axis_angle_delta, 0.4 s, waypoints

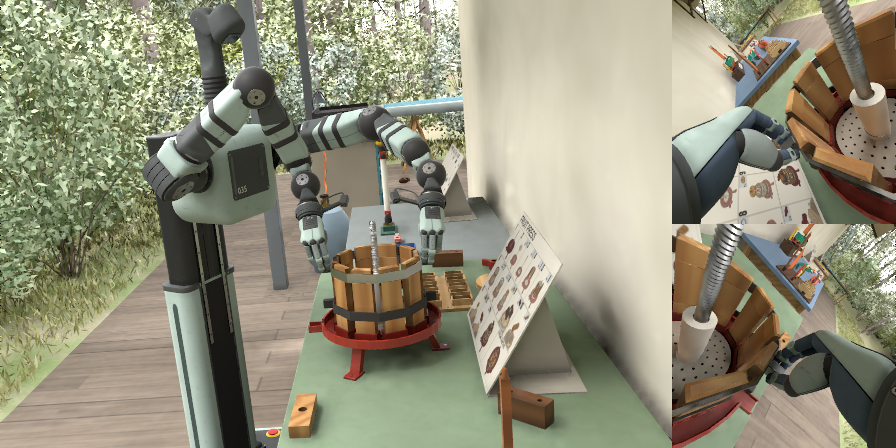R 417 -114 220, 13 2 -99, 51 -86 5, 8, tips 14 27 104, 21 48 106, 6 48 106, -9 36 47. L 615 3 219, -7 -10 -99, -52 86 -5, 8, tips 11 -29 104, 17 -50 106, 4 -50 105, -9 -36 47. Base. Camera 1293 -1326 686, -55 80 -24, 83 54 -10

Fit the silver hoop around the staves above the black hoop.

right position: 0.0 0.0 0.0; rotation: 0.58 0.18 0.79 0.2; gripper: 0.0; thumb: 0.0 -0.1 0.0; index: 0.0 0.1 0.0; middle: 0.0 0.1 0.0; ring: 0.0 0.0 0.0
left position: 0.0 0.0 1.0; rotation: 0.91 0.11 -0.39 0.1; gripper: 0.0; thumb: 0.0 0.1 0.0; index: -0.1 0.0 0.0; middle: 0.0 -0.1 0.0; ring: 0.0 0.0 0.0
base: 0.0 0.0 0.0
